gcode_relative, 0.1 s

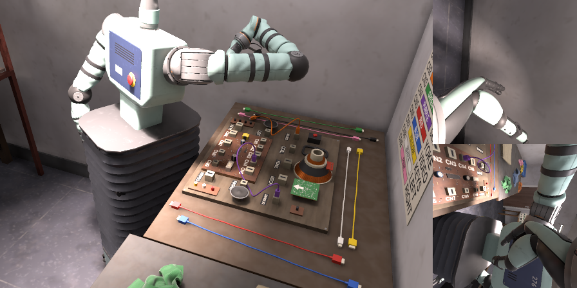R 265 -87 1087, -42 57 -71, -80 -59 1, 15, tips 12 20 105, 13 59 106, 5 36 62. L 54 303 647, 94 1 35, -27 -61 75, 81, tips 13 10 103, 18 -89 104, 3 -90 105. Base. Camera -553 -1070 1613, 53 63 -56, 78 -62 4

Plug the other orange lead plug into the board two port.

T1 G91 G1 X4.6 Y-0.5 Z6.9 A0.1 B-0.3 C-0.5 S15.0
